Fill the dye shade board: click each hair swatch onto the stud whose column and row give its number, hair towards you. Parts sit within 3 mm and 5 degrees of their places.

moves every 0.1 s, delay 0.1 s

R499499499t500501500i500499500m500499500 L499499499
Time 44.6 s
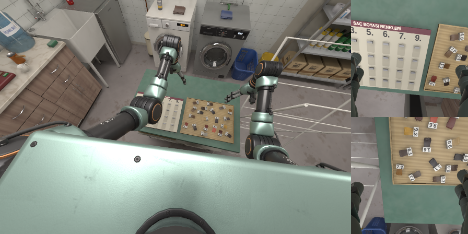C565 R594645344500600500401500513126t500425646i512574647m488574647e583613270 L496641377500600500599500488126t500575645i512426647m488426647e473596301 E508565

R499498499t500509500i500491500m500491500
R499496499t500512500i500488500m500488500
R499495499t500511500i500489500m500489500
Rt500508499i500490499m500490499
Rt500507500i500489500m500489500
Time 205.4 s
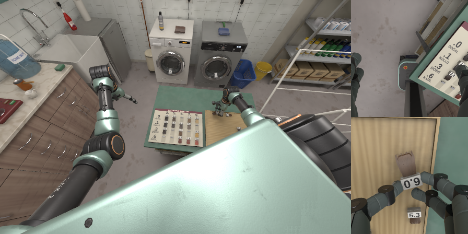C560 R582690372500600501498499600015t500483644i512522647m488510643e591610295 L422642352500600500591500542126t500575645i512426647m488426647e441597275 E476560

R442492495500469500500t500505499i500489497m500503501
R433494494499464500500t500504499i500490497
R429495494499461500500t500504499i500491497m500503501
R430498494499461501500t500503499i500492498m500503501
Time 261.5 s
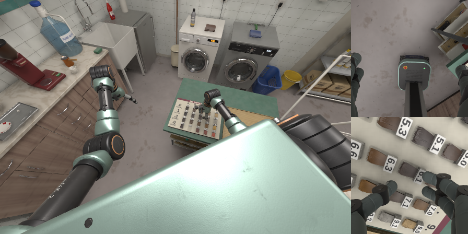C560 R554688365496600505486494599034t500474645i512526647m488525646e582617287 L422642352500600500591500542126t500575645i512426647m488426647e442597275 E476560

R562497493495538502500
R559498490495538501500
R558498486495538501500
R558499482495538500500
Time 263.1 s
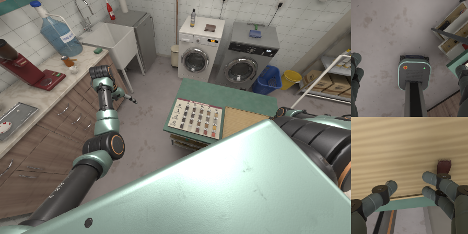C560 R648690318491598485586500449034t500474645i512526647m488525646e627574277 L421642352500600500591500542126t500575645i512426647m488426647e441597275 E476560

R515502475497514497500
R506500487499506499500
hold
R499499499500500500500
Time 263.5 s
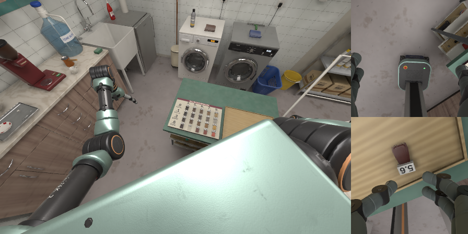C560 R654691309491598483575495434034t500474645i512526647m488525646e627575276 L421642352500600500591500542126t500575645i512426647m488426647e441597276 E476560

hold
hold
hold
hold
R499498499
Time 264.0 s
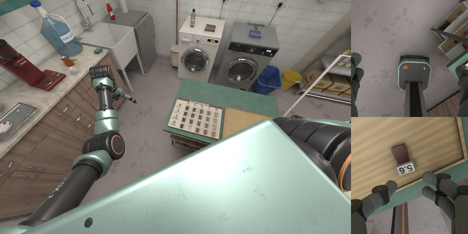C560 R654691309491598483575495434034t500474645i512526647m488525646e627575275 L421642352500600500591500542126t500575645i512426647m488426647e441597276 E476560

R498497499
hold
hold
hold
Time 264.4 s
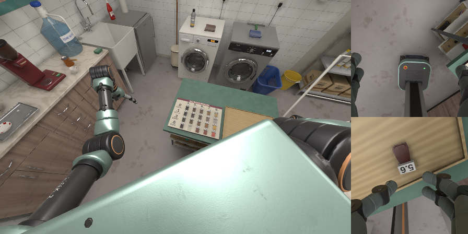C560 R654690310491598483575495434034t500474645i512526647m488525646e627574276 L421642352500600500591500542126t500575645i512426647m488426647e441597275 E476560

R500502499
R501506500
R501509501
R500510500
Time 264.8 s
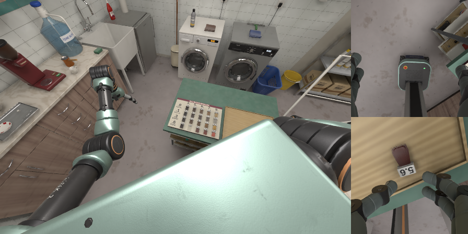C560 R654693310491598483575495434034t500474645i512526647m488525646e625579275 L421642352500600500591500542126t500575645i512426647m488426647e441597276 E476560

R499511499
R499511499
R499509499
R499506498
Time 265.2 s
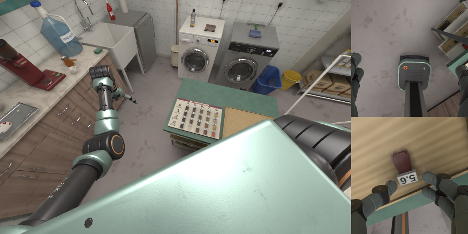C560 R654698310491598483575495434034t500474645i512526647m488525646e621586276 L421642352500600500591500542126t500575645i512426647m488426647e441597276 E476560

hold
R500500499
hold
hold
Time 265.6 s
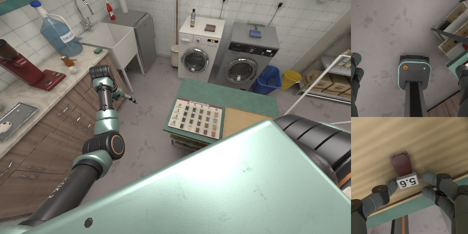C560 R654699310491598483575495434034t500474645i512526647m488525646e620588276 L421642352500600500591500542126t500575645i512426647m488426647e441597276 E476560

Rt500504500i500495499m500496500
Ri500494499
Rt500504500m500495500
Rt500504500i500495500m500495500
Ri500498500m500498500
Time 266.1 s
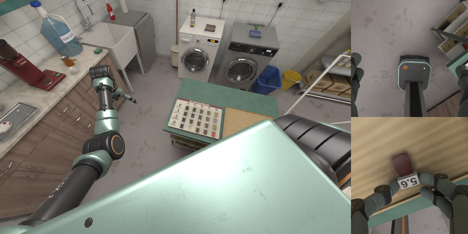C560 R654699310491598483575495434026t500478645i512521646m488521646e621588276 L421642352500600500591500542126t500575645i512426647m488426647e441597276 E476560

Rt500510497i500493498m500493498
R499497498t500517493i500487495m500489496
R499488499
R499479500t500512496i500485495m500493498
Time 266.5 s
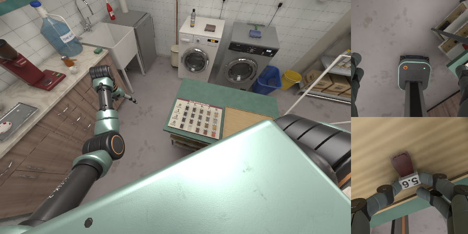C560 R654699310491598483575495434017t500483644i512521647m488513644e622586275 L421642352500600500591500542126t500575645i512426647m488426647e441597275 E476560

R497475503500497499500t500508498i500486496m500498500
R493479507500493500500t500506499i500487497m500501501
R485485520500484500500t500505499i500488497m500503502
R478491532500475501500t500503499i500490498m500504502
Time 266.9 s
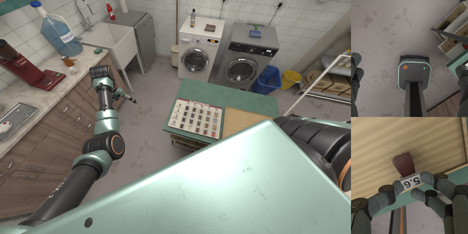C560 R653691312493598482578495437015t500484644i512522647m488509643e626576276 L421642352500600500591500542126t500575645i512426647m488426647e441597276 E476560

R470493542500467501500t500502499i500492497m500505501
R464494546500461500500t500501499i500493498m500505501
R460495546501458500500t500501500i500494498m500505501
R460495542501459500500m500503501
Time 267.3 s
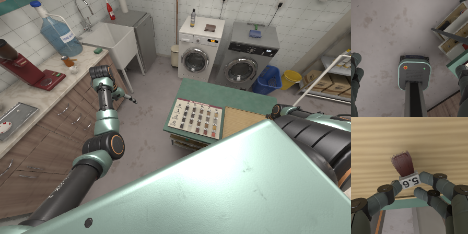C560 R642688328500598480597495478019t500481645i512521647m488514645e624579281 L421642352500600500591500542126t500575645i512426647m488426647e441597275 E476560

R458496538501458500500t500504499i500492498m500500501
R456497535500458500500t500505498m500498500
R453498532500457500500t500506498
R452498528500459500500t500505498i500493498
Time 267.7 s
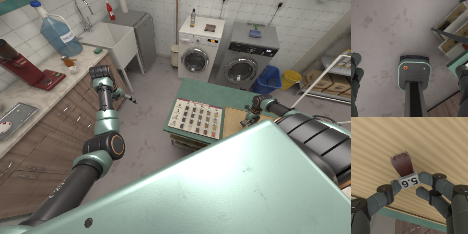C560 R622687347512598485590496543020t500481645i512520647m488515646e615593285 L422642352500600500591500542126t500575645i512426647m488426647e441597275 E476560

R448498524501458500500t500504499i500494499
R446498521501458500500m500501500
R445499516500457500500t500503499
R443500511500458500500i500494498
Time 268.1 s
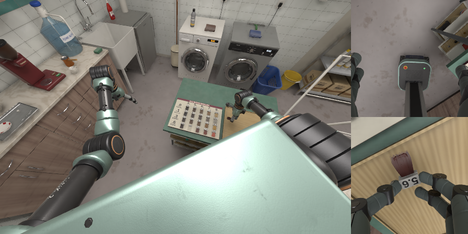C560 R601687357518598495549495587020t500481645i512520647m488515646e604604286 L422642352500600500591500542126t500575645i512426647m488426647e441597275 E476560

R440500506500459500500t500502499m500501500
R438500503500459500500i500495498
R435501497500458500500
R431502493500457501500t500505499i500494498m500499500
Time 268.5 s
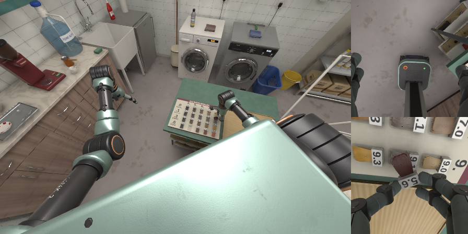C560 R576687360518598506491496599021t500480645i512520647m488516646e590615282 L422642352500600500591500542126t500575645i512426647m488426647e442597275 E476560

R430503487500458500500t500506499i500492498
R427503483500458500500t500507498m500498499
R430504478500460500500t500506498
R436504477500464500500t500504499i500493498
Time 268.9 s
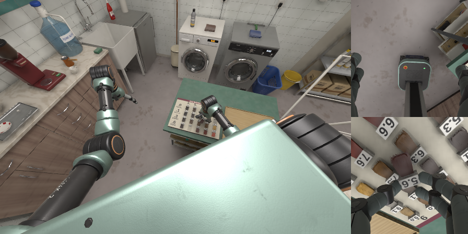C560 R551688356512598514443496582020t500481646i512520647m488515646e576623275 L422642352500600500591500542126t500575645i512426647m488426647e442597275 E476560

R453504481500474500500t500503499i500494498m500501500
R470503487500483500500
R486502493500492501500t500503499m500502501
R496500497500497501500t500503499
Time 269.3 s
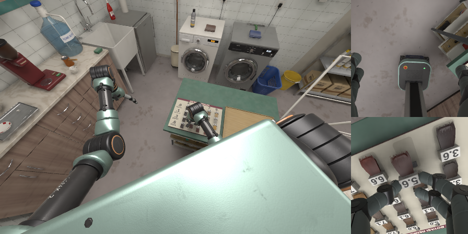C560 R531690349506598518415496553020t500481646i512520647m488515645e560627267 L422642352500600500591500542126t500575645i512426647m488426647e442597276 E476560

hold
hold
R500499499
hold
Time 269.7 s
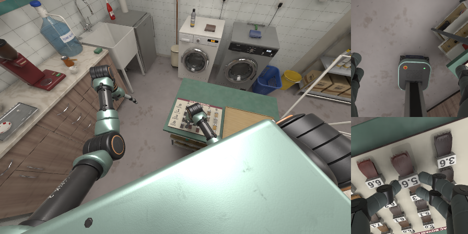C560 R529690349505598518414495551021t500480646i512520647m488516646e560627266 L422642352500600500591500542126t500575645i512426647m488426647e442597275 E476560

hold
R500500499
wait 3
R500503499499503501500
R500507499498505502500
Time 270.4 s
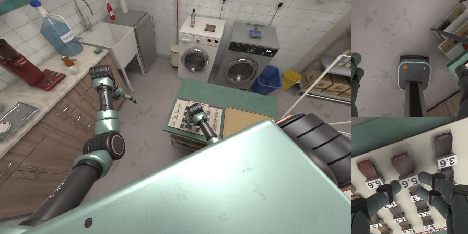C560 R529691349505598517414495551021t500480646i512520647m488516646e559627266 L422642352500600500591500542126t500575645i512426647m488426647e442597275 E476560

R500509499498504502500
R500508499
R500507499
R500506499
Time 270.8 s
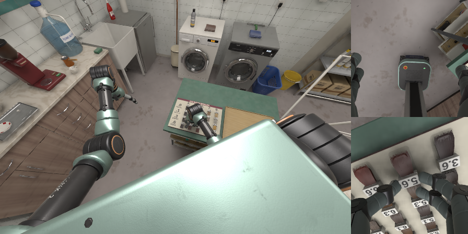C560 R529694348504599515417495555021t500480646i512520647m488516646e560627267 L422642352500600500591500542126t500575645i512426647m488426647e442597275 E476560

hold
hold
hold
Rt500504499i500494498m500499500
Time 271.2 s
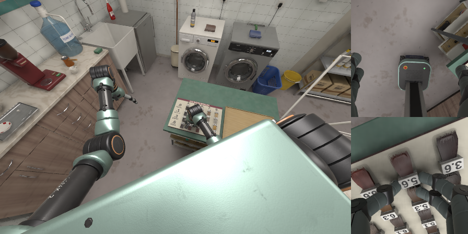C560 R529696349504599515417495555020t500480646i512520647m488516646e559627268 L422642352500600500591500542126t500575645i512426647m488426647e442597275 E476560

Rt500503499i500495499
Rt500501500i500498500m500499500
R500498498t500499500i500501500m500501500
Rt500498500i500502500m500503500
R500497499t500496500i500503500m500505500
R500494499t500495500i500504500m500506500
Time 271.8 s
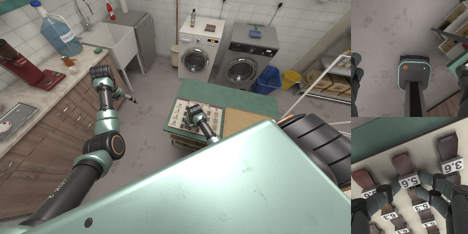C560 R529696348504599515417495555024t500478646i512521647m488517646e560627267 L422642352500600500591500542126t500575645i512426647m488426647e442597275 E476560

R500491499m500507501
R498489500
R496489502
R491493504501500502500m500502500
